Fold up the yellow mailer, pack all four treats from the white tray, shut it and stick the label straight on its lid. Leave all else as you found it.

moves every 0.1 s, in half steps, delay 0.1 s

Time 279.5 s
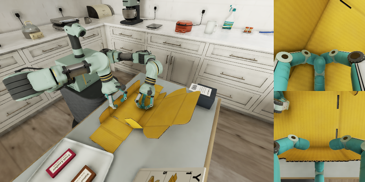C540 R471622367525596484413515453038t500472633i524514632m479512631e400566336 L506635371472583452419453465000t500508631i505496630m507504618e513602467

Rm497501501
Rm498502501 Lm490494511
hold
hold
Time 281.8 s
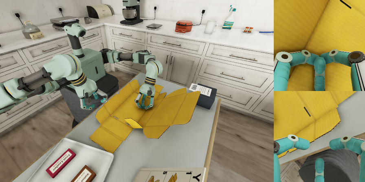C540 R449612360527595514405524518041t500472633i524514632m476514633e373577326 L506635371472583452419453465000t500508631i505496630m506504618e513602467

R475502480531536505500
R479508478531536505500
R484510478531536505500
R488514479531536508500e469530492
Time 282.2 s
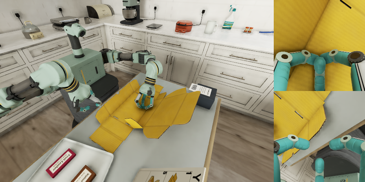C540 R445612356529592525411517541041t500472633i524514632m476514633e366583323 L506635371472583452419453465000t500508631i505496630m506504618e513602467

R492518480531534508500
R498522479532534511500
R502526477532534511500
R506530477532532513500
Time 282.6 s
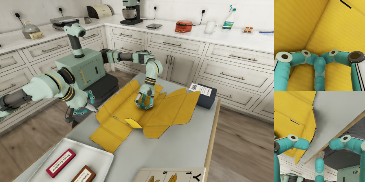C540 R444615353531588536421503561041t500472633i524514632m476514633e361588322 L506635371472583452419453465000t500508631i505496630m506504618e513602467

R509530477532532513500
R511534478532532513500
R514534481532532513500
R521538488532532513500
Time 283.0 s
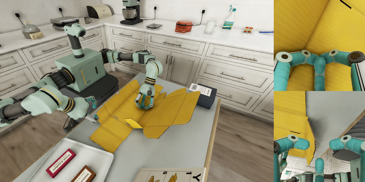C540 R445621349532583547434484573041t500472633i524514632m476514633e360593321 L506635371472583453419453465000t500508631i505496630m506504618e513602467

R530538497528528513500
R543536516520520510500
R552530530509508504500 L496524499503502502500
R551512529501490496500
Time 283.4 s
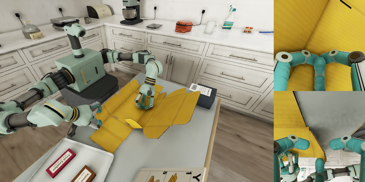C540 R450627349534577554447468579040t500472633i524514632m476515633e361597320 L506635371472583453419453465000t500508631i505496630m506504618e513602467

R539494514495474489500
R530480499492462487500
R526478494492456487500
R527478497494454488500e561474507 Lt500498499
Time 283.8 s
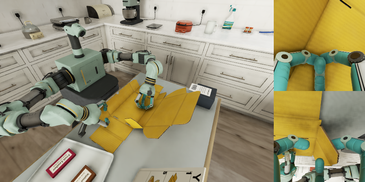C540 R457627352530577557435473571041t500472633i525514633m476514633e369596319 L506635371472584453419453466000t500508631i505496630m506504618e513602467

R528478498495454486500
R529478501497454488500i499499500
R531478505497452490500
R532480511497452490500
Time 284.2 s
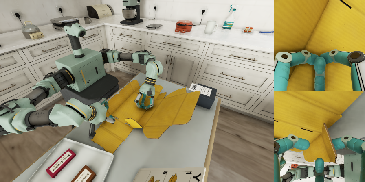C540 R461623351519576561416480551042t500472633i526515633m476514633e380592321 L506635371472584453419453466000t500508631i505496630m506504618e513602467

R534482515497452490500i497498499
R536482521497456490500
R541482532498460489500i497498498
R545484550499468487500
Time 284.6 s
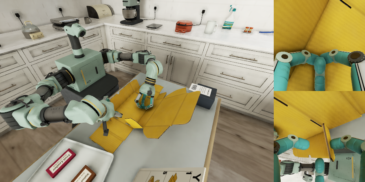C540 R466620354506577564405486527041t500472633i525514633m476514633e393589324 L506635371472584453419453466000t500508631i505496630m506504618e513602467

R544488562499472484500
R530494564498472482500i498499499
R515498558499466477500i498499499
R499502549500462473500
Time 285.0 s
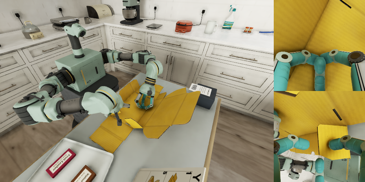C540 R473619363502577564401495509040t500472633i524514632m476514633e402587327 L506635371472584453419453466000t500508631i505496630m506504618e513602467

R492504546502460474500
R484508545501458481500
R482512546501456488500
R478514544500456493500
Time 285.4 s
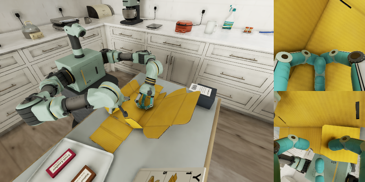C540 R471620371497577564401508486039t500472633i523513632m476514633e404588327 L506635371472584453419453466000t500508631i505496630m506504618e513602467

R478512534501462496500i500500501
R490498510500486503500
R503480485500512510500i501501501
R517464466499532514500
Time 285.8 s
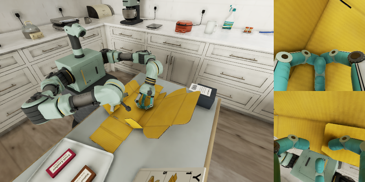C540 R469621376487577563406510469039t500472633i523513632m476514633e407588329 L506636371472583453419453466000t500508631i505496630m506504618e513602467

R522458456499540514500
R524456456498544516500
R524456456498544516500
R523460458497542515500
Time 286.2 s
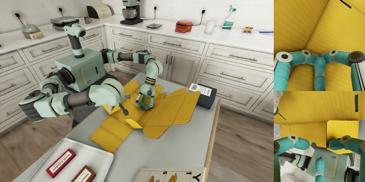C540 R472614369495576565400501491040t500472633i524514632m476514633e407585330 L506635371472584453419453466000t500508631i505496630m506504618e513602467

R520464462498536513500
R513476475499524509500
hold
hold
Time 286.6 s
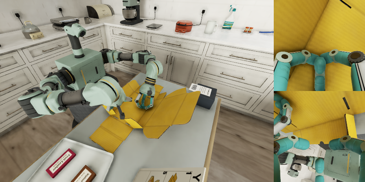C540 R476609363502577564401494510040t500472633i524514632m476514633e407582331 L506636371472584453419453466000t500508631i505496630m506504618e513602467

hold
hold
hold
hold
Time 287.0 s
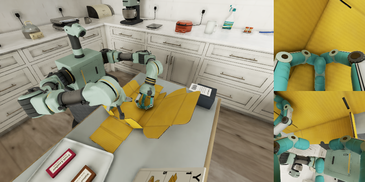C540 R476609363502577564401494511040t500472633i524514632m476514633e407582331 L506636371472584453419453466000t500508631i505496630m506504618e513602467

R500498503
hold
hold
R504500501494490491500t500505500i496497500m504497500 L494496501t500500499i500498501m489493512
R509502501488480482500 L496466502t500508500i508493502m480488513
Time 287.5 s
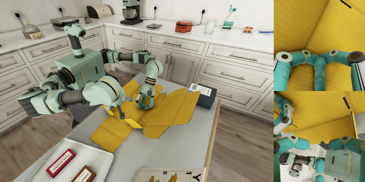C540 R476609363502577564401494510040t500472633i524514632m476514633e407582331 L506635371472584453419453466000t500508631i505496630m506504618e513602467

R513504502484472474500t500505500i496498500m505497500 L502426511t500518500i517487502m475485512
R514502505483468473500t500503500i496498500m505497500 L513390527t500519500i519489501m475485510
R513502507481468472500t500503500i496498500m505497500 L522376551499496502500t500513501m482489504
R513502507481468472500t500503500i496498500m505497500 L532388572498490503500t500505500i507497500m490494502
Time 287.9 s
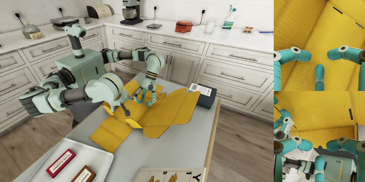C540 R478610363503581558400508495027t500478633i519511633m482511633e408581332 L507624373471584454419453465033t500527632i521484632m482490630e512595466

R513504507481468472500t500503500i496498500m505497500 L540416595497484508500i502500500
R515504506481468472500t500504500i496498500m505497500e504488508 L545444612497478510500t500499500i501502500m499499501
R515502506481468472500t500504500i496497500m505497500 L549464624496476512500i500502500
R514502505483468473500t500504500i496497500m505497500 L549472627498474513500
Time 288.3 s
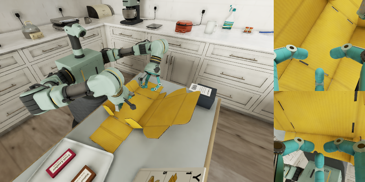C540 R481611363507587550406523475017t500482633i514508633m488507633e408579333 L514610388472582450425449458043t500529632i525484632m475486631e514588479

R512506504483468473500t500505500i496497500m505497500 L551476628498474513500
R512508504483468473500t500505500i495498500m505497499 L554482620498472513500
R512510504481468472500t500505500i495498500m505497499 L563506597495468516500
R514512505481468472500t500505500i495498500 L572532564494464518500i499501501m501500501
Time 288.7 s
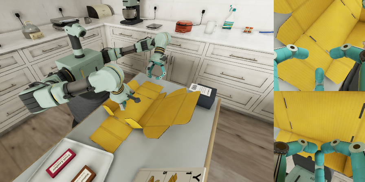C540 R484612363513590542417533455004t500488633i509505633m493504633e408578333 L523607409475579444436443448042t500529632i525485632m475486632e518589500

R515518506481468472500t500505500i495497500 L575564515495466521500
R515530506484470474500t500505499 L572582473496470519500
R514548508487478481500t500502499i497498498m503498498 L563594444495474516500i500501500
R510566510492486487500t500503498i495497496m505497497 L552592431496476512500
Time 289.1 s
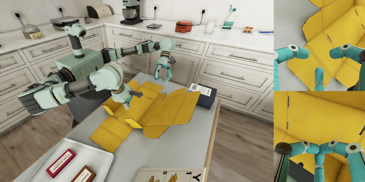C540 R487616364520591536433539437000t500492634i507504634m494503634e407579332 L535617411477574437454435440041t500529632i524486633m476486633e519598507

R508576513 L526576427497482508500
R505580516 L498556427
R505570514m505497497 L471532427499496502500
R503560512 L461514435500496500500
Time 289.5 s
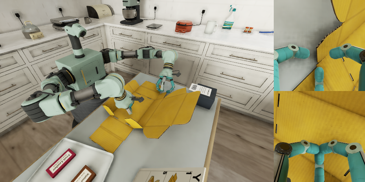C540 R489629366522591534437540433000t500492634i507504634m494503634e408586330 L540630399479572434464432437041t500529632i524486633m476486633e520606499

R503548510 L459492458499486502500e499512477
R503540507 L463476483496472502500
R501532506i496498497m504498497 L459460505494468505500
Rt500503498i497499498 L456450513494472508500
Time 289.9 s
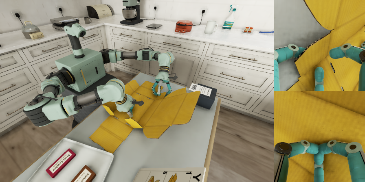C540 R489635367523591534437541434000t500491633i506502632m494502632e408591329 L533629392485572432470431434040t500529632i524486633m476486633e520608495

L443450508495482511500
L431452497495488514500
Rm504499499 L424462479498498520500
Ri498500499 L424472462498502526500i498502499
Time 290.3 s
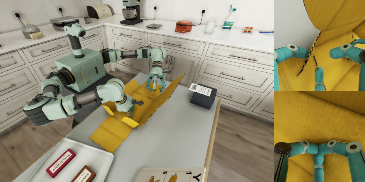C540 R489635367524591533437540433000t500491633i506502631m494502632e408591329 L524621393488568428483427434042t500529632i526485633m476486633e521606499

Rm503499499 L439486451503494517500
L457498447506480505500i497502498
Rt500503499 L475504452510468490500i498502498
Rt500502499 L485508462511464485500
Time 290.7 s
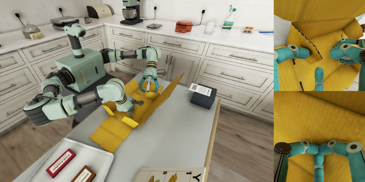C540 R489635367524591532437540433000t500491632i506502631m494502631e408591329 L514619385487569429492427432040t500529632i524486632m476486633e520605493

L493506475508472486500i499501500
Ri499500499 L498502489
Rm502499499
Li500500501
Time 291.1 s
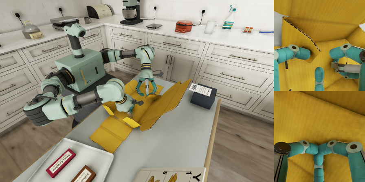C540 R489635367524591532437540433000t500491632i506501631m494502631e408591329 L513620381502572431498431428039t500528632i523487632m476486633e519599488

Ri499500500
Li501500501
hold
hold
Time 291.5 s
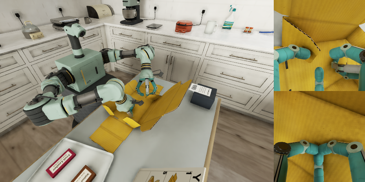C540 R489635367524592532437540433000t500491632i506502631m494502631e408591329 L513620381502572431498431428039t500528632i523487632m476486633e519599488

L504500498i501499501
Rt500502499i500499500 L506502499
Rm501499500 L504502498
Li501499501
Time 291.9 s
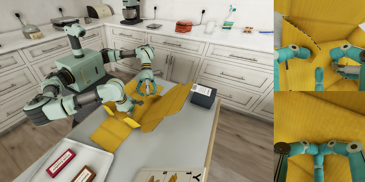C540 R489635367524592532437540433000t500491632i506501631m494502631e408591329 L514620381502572431498431428040t500528632i524487633m476486633e519599488

Rm501499500
hold
Rt500502500 Li501499500
Ri501500500 L501500498501498498500
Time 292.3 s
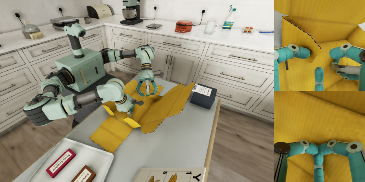C540 R489635367524592532437540433000t500490632i506501630m494501631e408591329 L514620381502572431498431428040t500528632i524486633m476486633e519599488

L501504488506486495500
L502508477511474488500
L502512467515464483500
Rm500499500 L504514464517462480500
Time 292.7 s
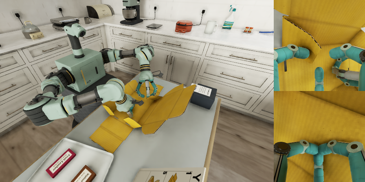C540 R489635367524592532437540433000t500490632i506501630m494502630e408591329 L514621378511574434502434425041t500528632i525486633m476486633e518597485

L508518461516462477500
L514522461515462476500
L518524461515464476500
L519518470512472479500
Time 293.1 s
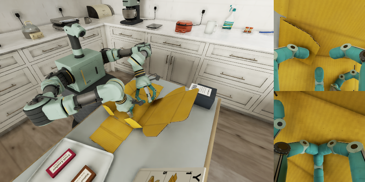C540 R489635367524592532437540433000t500490632i506501630m494502630e408591329 L516625372534577446511440421041t500528632i525485633m476486633e513589473

L513500489505494494500i500501500
Rt500501499 L508478513494516508500
L503462530487532518500i499501500
Rt500501500 L501456536485538521500
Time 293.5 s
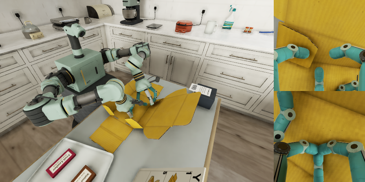C540 R489635367524592532437540433000t500490631i506501630m494501630e408591329 L518624370538577449511441420041t500528632i525486633m476486633e510587467

L500456534484540523500
L499456532485540524500
L501456533485538524500
Ri501501501 L501456533484538523500
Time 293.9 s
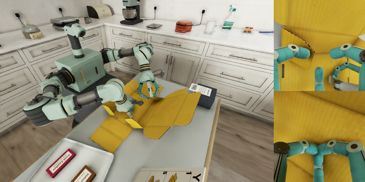C540 R489635367524592532437540433000t500490631i506501630m494501630e408591329 L517617376515576436501435424040t500528632i524486633m476486633e515591479

L503454537484538523500
L508454547484536523500
L515454568489526519500
L519462586494512518500
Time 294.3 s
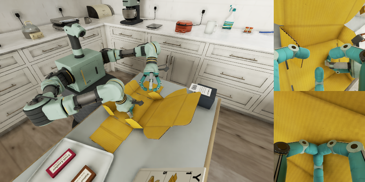C540 R489635367524592532437540433000t500490631i506501630m494501630e408591329 L517609382491570429494428430040t500528632i524486633m476486633e518596487

L514476589504496522500
L503492581510482527500
L495504568514474532500
L489510556515470533500
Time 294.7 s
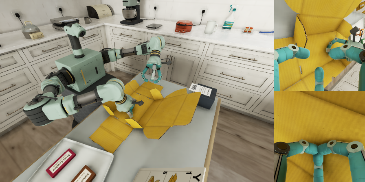C540 R489635367524592532437540433000t500490632i506501630m494501630e408591329 L519606396484569429506429430040t500528632i524486633m476486633e519597498

L488512551515470533500
L486514549517470535500
L486514549517470535500
L486514549515470533500
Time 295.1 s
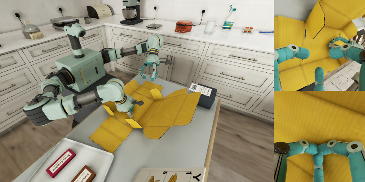C540 R489635367524592532437540433000t500490632i506501630m494501630e408591329 L517608405482572433531439427040t500528632i524486633m476486633e519597506

L486514549515470533500
L486514549514470535500
L488514548514472535500
L488514548514472535500
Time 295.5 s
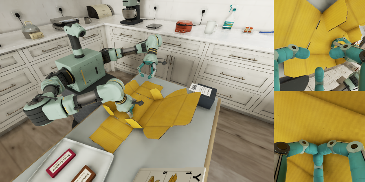C540 R489635367524592532437540433000t500490632i506501630m494501630e408591329 L514610413479574436555454430040t500528632i524486633m476486633e519599512

L486514549515472533500
Ri502501501 L486514549515470533500
L486514547517470535500
Rm500499501 L485516541517470535500
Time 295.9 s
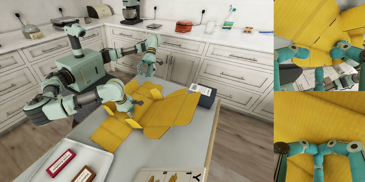C540 R489635367524592532437540433000t500490632i507501630m494501630e408591329 L512613422476575438574472438040t500528632i524486633m476486633e518601519

L480518535517470535500
L477522528517470532500
L475524521517470532500
L472526512518470530500
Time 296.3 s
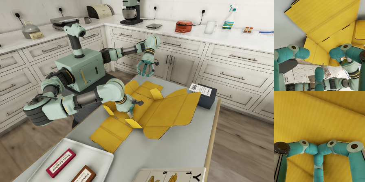C540 R489635367524592532437540433000t500490632i507501630m494501630e408591329 L509616428472575440587494451040t500528632i524486633m476486633e517603524

L469528505519470531500
L466530500519470531500
L464532496519470531500
L462534487519470528500
